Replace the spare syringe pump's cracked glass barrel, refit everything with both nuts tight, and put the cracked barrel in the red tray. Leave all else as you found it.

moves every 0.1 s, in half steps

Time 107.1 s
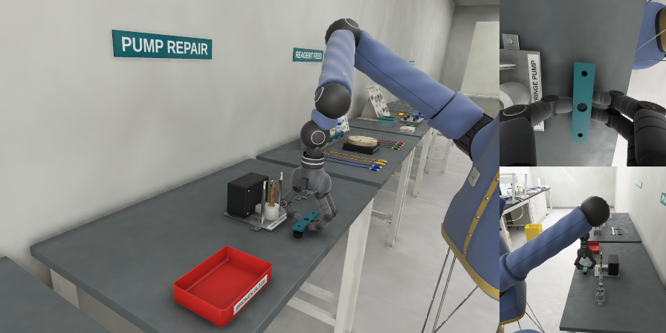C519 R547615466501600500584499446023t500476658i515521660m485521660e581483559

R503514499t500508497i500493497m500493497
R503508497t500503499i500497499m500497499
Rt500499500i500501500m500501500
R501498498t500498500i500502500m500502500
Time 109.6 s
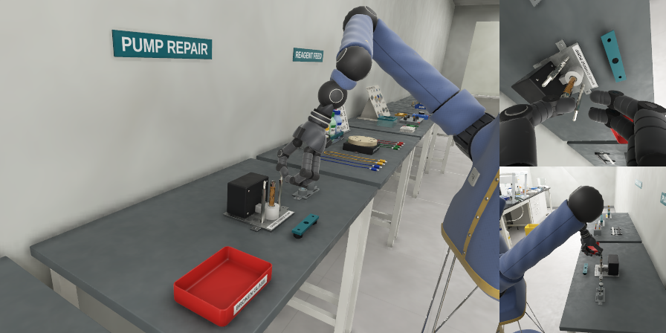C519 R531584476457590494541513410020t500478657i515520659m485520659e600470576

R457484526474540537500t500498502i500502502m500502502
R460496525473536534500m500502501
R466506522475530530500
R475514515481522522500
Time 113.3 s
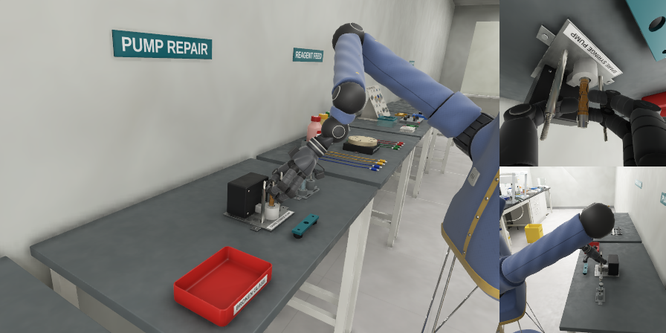C519 R521598482434574492512500401009t500483658i515516660m485512659e593483582

R501472498
R501456498
R503446499e525474507
R503438497e530470507
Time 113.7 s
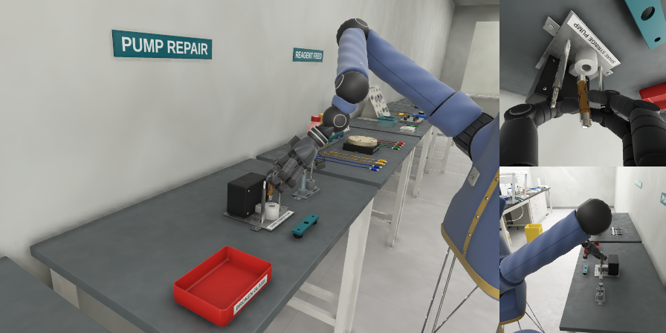C519 R521589482433574492512500401007t500484657i515516660m485512659e597479583

R503428495e533470509
R501422494499502497500e533470509
R499422488e530468501
R490432469495508491500e512470479
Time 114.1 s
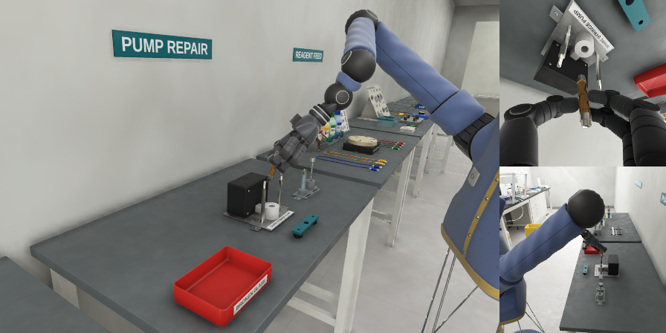C519 R520574481434575492510499401007t500484657i515516660m485512659e604471584

R480452447492514483500i500492496m500497499e487478452
R469470420488522474500e461488423
R463490404486526469500e442500405
R459504398486528467500e433512392
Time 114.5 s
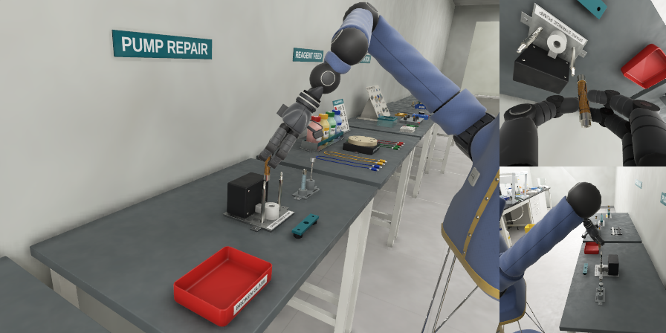C519 R513569464449586494493489401007t500484657i515515660m485511659e598468568

R461514398489530466500e432522389
R463522399490530469500e432532385
R463526399490532469500e434540381
R463532404492532470500e440546378
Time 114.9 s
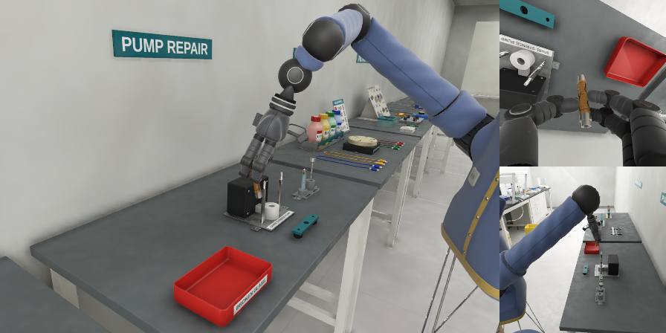C519 R505575444470595497468487406007t500484657i515515660m485511659e584473544

R464536402494532471500e453536364
R464538406497530472500e467528357
R467538410498528475500e469538356
R469542420499526478500e479542363
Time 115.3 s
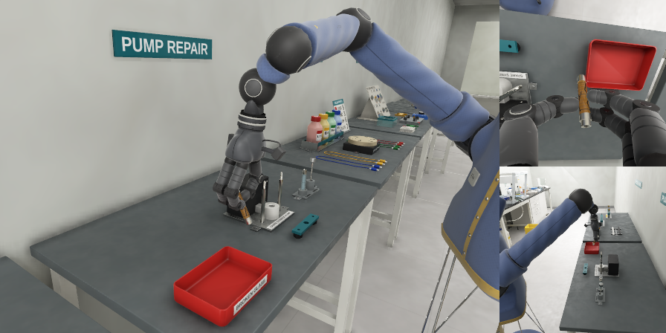C519 R498584425491600499446494416007t500484657i515515660m485511659e575480514

R472542432500522480500e486542372
R482532452501516487500e488538411
R493524472501510494500e489532453
R499510493
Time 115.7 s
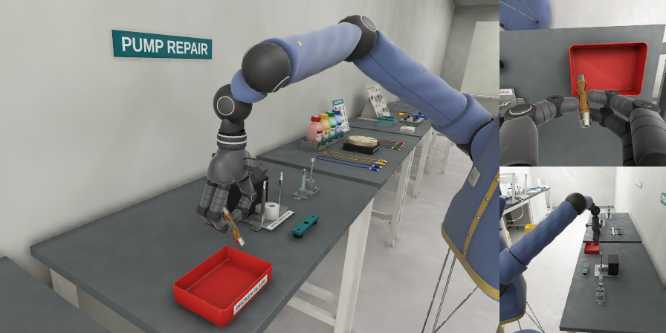C519 R494591416500600500437500422007t500484657i515515660m485511659e573487494

hold
R502498501
Rt500504499
hold
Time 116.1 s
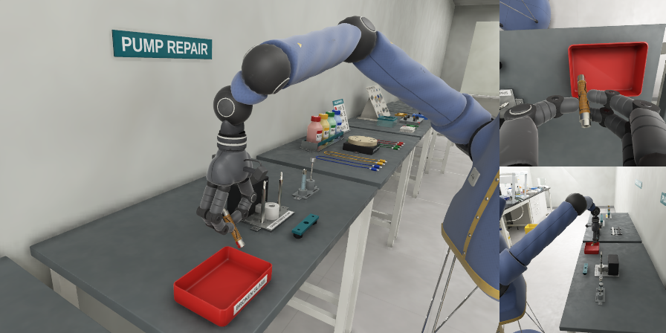C519 R494591416500600500437500422007t500484658i515515660m485511659e572488494

hold
R501496503
R503496503
Rt500505498i500491495
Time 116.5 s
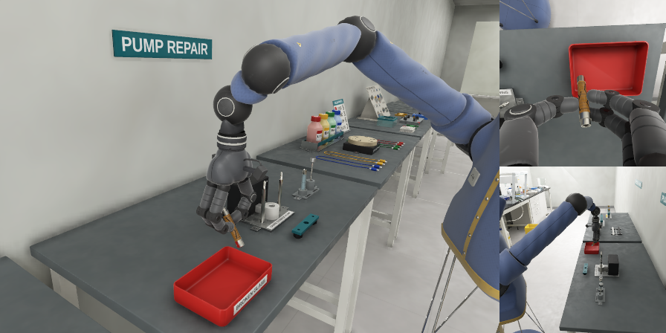C519 R494591416500600500437500422007t500483658i515515660m485511659e572487494

hold
hold
B500500504
B500500517
B500500531
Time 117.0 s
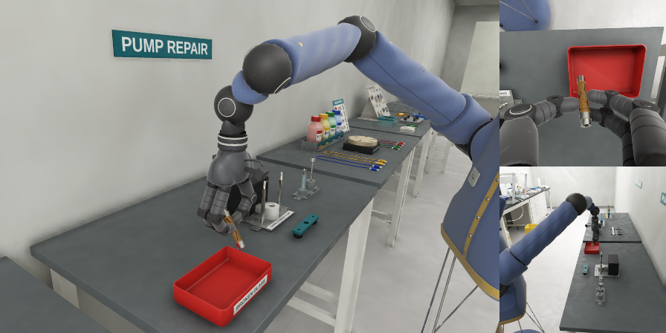C519 R495591413500600500439500421007t500483658i515515660m485511659e572487492

B500500537
B500500530
hold
hold
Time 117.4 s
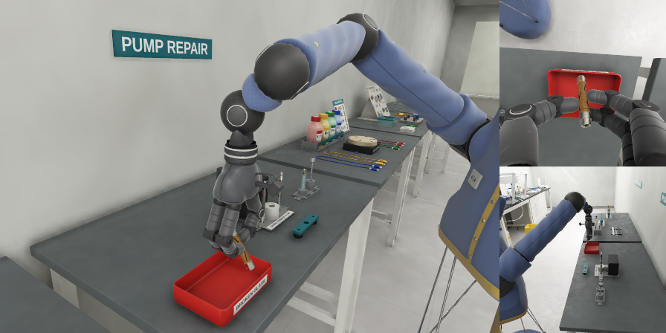C519 R499591395500600501445500416007t500484658i515515660m485511659e569487481

hold
hold
hold
R501510498
